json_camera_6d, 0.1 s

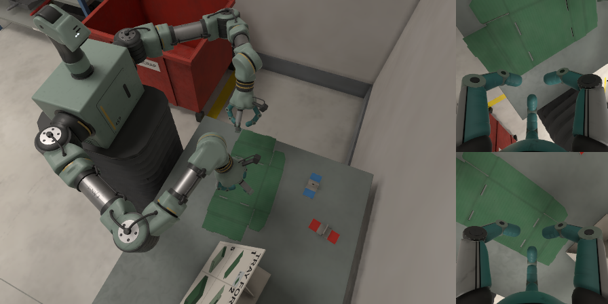R 45 108 971, 37 48 79, -28 87 -40, 38, tips 0 -29 133, 22 13 131, -22 13 131. L 45 -90 1079, -6 81 59, -25 56 -79, 38, tips 0 29 133, 23 -13 131, -23 -13 131. Base. Camera 1867, -4 -50 -87
{"right": {"position": [0.045, 0.108, 0.971], "rotation": [0.885, 0.076, -0.459, -0.282, 0.873, -0.398], "gripper": 0.038, "thumb": [0.000, -0.029, 0.133], "index": [0.022, 0.013, 0.131], "middle": [-0.022, 0.013, 0.131]}, "left": {"position": [0.045, -0.090, 1.079], "rotation": [0.965, 0.200, -0.170, -0.254, 0.556, -0.792], "gripper": 0.038, "thumb": [0.000, 0.029, 0.133], "index": [0.023, -0.013, 0.131], "middle": [-0.023, -0.013, 0.131]}, "base": [0.000, 0.000, 0.000]}

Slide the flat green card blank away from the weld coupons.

{"right": {"position": [0.047, 0.122, 0.991], "rotation": [0.868, 0.257, -0.424, -0.428, 0.821, -0.378], "gripper": 0.046, "thumb": [0.000, -0.031, 0.133], "index": [0.027, 0.016, 0.133], "middle": [-0.027, 0.016, 0.133]}, "left": {"position": [0.053, -0.067, 1.083], "rotation": [0.959, 0.219, -0.179, -0.273, 0.551, -0.789], "gripper": 0.045, "thumb": [0.000, 0.031, 0.132], "index": [0.027, -0.015, 0.132], "middle": [-0.027, -0.015, 0.132]}, "base": [0.000, 0.000, 0.000]}
